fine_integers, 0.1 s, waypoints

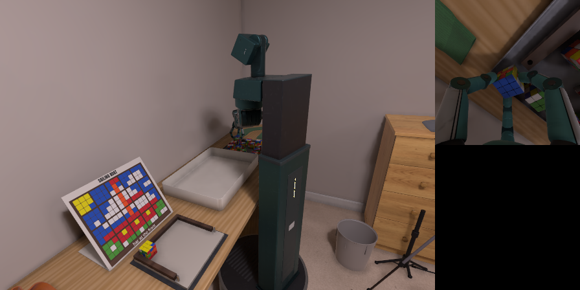R 601 -448 820, 16 -4 -99, -52 85 -12, 45, tips 0 -31 152, 26 15 152, -27 16 152. Base. Camera -584 768 1443, 71 -60 -38, -66 -75 -7
60124,-44798,81998,-8260,28765,-1287,4536,0,-3081,15206,2646,1527,15176,-2734,1579,15190,0,0,0

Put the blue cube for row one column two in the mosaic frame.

60143,-44821,84128,-8185,28785,-1466,3036,0,-1913,14786,1176,703,14533,-1120,628,14538,-9,0,3
